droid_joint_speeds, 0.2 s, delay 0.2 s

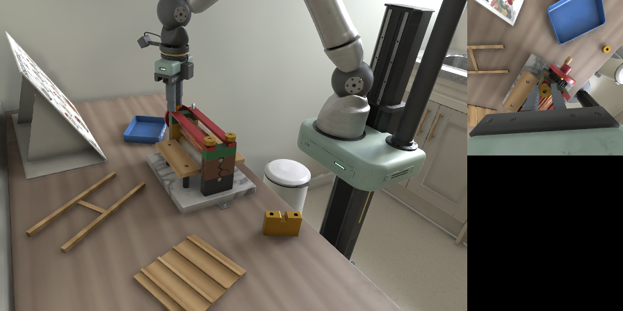R joints 42 29 36 98 -20 59 -128, 540 -128 170, 0 0 -100, -77 -63 0, 23. Torso joints 499. Base. Camera 851 637 506, -48 -72 -50, -86 51 8

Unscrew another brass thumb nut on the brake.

[0.00, 0.00, 0.00, 0.00, 0.00, 0.00, -0.03, 0.62, 0.000, 0.000, 0.000, 0.00]
